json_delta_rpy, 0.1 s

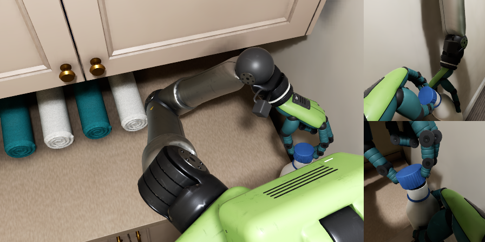R 297 81 1039, -31 55 -78, 95 24 -21, 63, tips 15 12 125, 21 89 125, 4 90 125, -13 87 122, -27 86 109. L 323 108 1153, -16 -36 -92, -57 79 -21, 33, tips 15 -23 124, 24 -70 125, 7 -70 125, -10 -42 56, -22 -42 51. Camera -136 51 1894, 37 34 -86, 71 -71 3

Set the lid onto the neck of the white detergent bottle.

{"right": {"grip": 0.50}, "left": {"position": {"x": -0.2, "y": -1.3, "z": -0.1}, "grip": 0.19}}
